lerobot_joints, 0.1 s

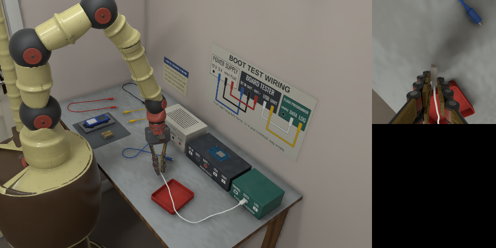R joints 3 2 52 104 -38 28 -49, 427 -99 60, -3 -29 -96, 99 -16 1, 11. Torso joints 243. Base. Camera -38 -1039 1065, 42 69 -59, 88 -47 8
{"j1.pos": 2.9, "j2.pos": 1.7, "j3.pos": 52.1, "j4.pos": 104.4, "j5.pos": -38.1, "j6.pos": 28.0, "j7.pos": -48.6, "grip.pos": 8, "t1.pos": 242.8, "forward.pos": 0.0, "left.pos": 0.0, "turn_left.pos": 0.0}

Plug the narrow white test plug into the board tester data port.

{"j1.pos": 8.6, "j2.pos": 4.1, "j3.pos": 44.5, "j4.pos": 103.0, "j5.pos": -23.6, "j6.pos": 33.5, "j7.pos": -54.1, "grip.pos": 0, "t1.pos": 242.8, "forward.pos": -0.1, "left.pos": 0.0, "turn_left.pos": 0.0}
